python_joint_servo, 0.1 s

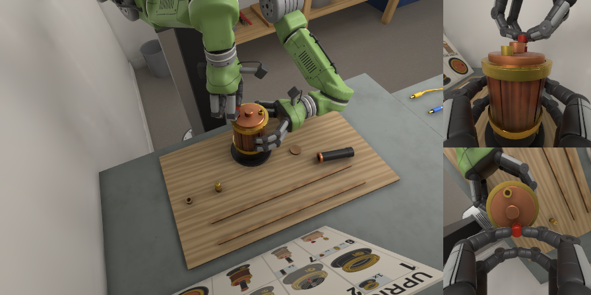R joints -21 -19 96 31 51 -136 105, 474 -45 178, 1 0 -100, 85 -53 0, 12, tips 18 -14 130, 18 14 130, -18 6 130, -18 -6 130. L joints 7 3 39 23 124 -118 15, 490 -1 100, 0 -100 -4, -100 0 0, 79, tips 18 45 146, 18 -50 147, -18 -50 146, -18 45 146. Torso joints 801. Base. Camera 880 -155 620, -58 10 -81, 35 93 -13
right.servo_j([-0.372, -0.337, 1.671, 0.539, 0.891, -2.375, 1.824])
right.gripper.move(0.012)
right.move_thumb(0.018, -0.014, 0.130)
right.move_index(0.018, 0.014, 0.130)
right.move_middle(-0.018, 0.006, 0.130)
right.move_ring(-0.018, -0.006, 0.130)
left.servo_j([0.126, 0.057, 0.685, 0.404, 2.172, -2.058, 0.260])
left.gripper.move(0.079)
left.move_thumb(0.018, 0.045, 0.146)
left.move_index(0.018, -0.050, 0.147)
left.move_middle(-0.018, -0.050, 0.146)
left.move_ring(-0.018, 0.045, 0.146)
torso.move(0.801)
base.move(0.000, 0.000, 0.000)

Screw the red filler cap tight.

right.servo_j([-0.390, -0.348, 1.694, 0.513, 0.887, -2.367, 2.369])
right.gripper.move(0.000)
right.move_thumb(0.018, -0.010, 0.128)
right.move_index(0.018, 0.008, 0.128)
right.move_middle(-0.018, 0.001, 0.127)
right.move_ring(-0.018, 0.000, 0.127)
left.servo_j([0.127, 0.063, 0.643, 0.457, 2.175, -2.060, 0.278])
left.gripper.move(0.065)
left.move_thumb(0.018, 0.014, 0.140)
left.move_index(0.018, -0.003, 0.137)
left.move_middle(-0.018, -0.001, 0.135)
left.move_ring(-0.018, -0.002, 0.133)
